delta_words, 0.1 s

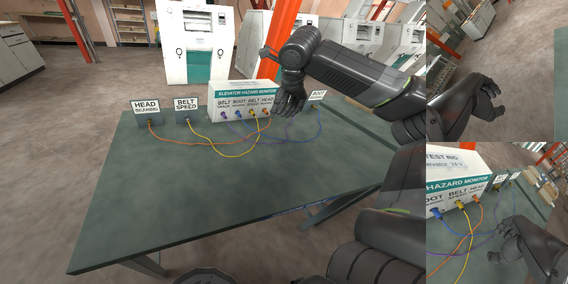R 253 261 455, -13 99 -7, 78 14 61, 45, tips 15 17 125, 21 77 125, 4 77 125, -12 77 122, -27 79 109. L -429 215 155, 2 100 2, 84 -1 -54, 26, tips 15 -26 124, 21 -68 125, 4 -67 125, -12 -68 121, -28 -70 109. Base. Head -24 34. Camera 414, 4 68 73, 100 -7 0

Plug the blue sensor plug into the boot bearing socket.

done
